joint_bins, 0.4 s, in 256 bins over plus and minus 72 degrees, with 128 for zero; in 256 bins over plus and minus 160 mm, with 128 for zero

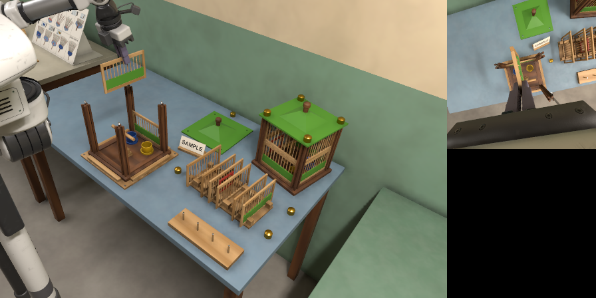R joints -84 103 64 116 75 94 -35, 652 156 390, 26 -1 -97, -2 -100 1, 5. Torso joints 675. Base. Camera 13 -725 889, 63 46 -63, 63 -77 7

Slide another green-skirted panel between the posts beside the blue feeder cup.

117 121 132 123 134 128 146 0 128 128 128 128
